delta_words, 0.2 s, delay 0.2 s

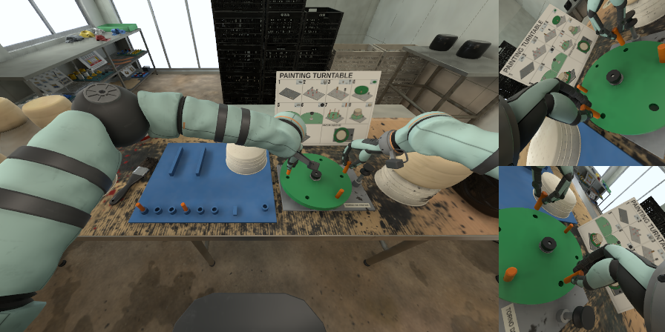R 317 385 358, 0 100 0, -50 0 87, 4, tips 13 32 105, 20 49 105, 5 48 105. L 129 385 353, 0 100 0, -50 0 -87, 4, tips 13 -31 104, 21 -47 106, 6 -48 105. Base. Head 0 40. Camera 1362, 0 74 67, 100 0 0

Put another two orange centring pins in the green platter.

R right 1 down 5 tipleft 1 close 4t501512496i499495498m500494497 L right 1 down 4 away 1 tipright 1 close 4t502488496i498505498m499506497 B500500500 E500500
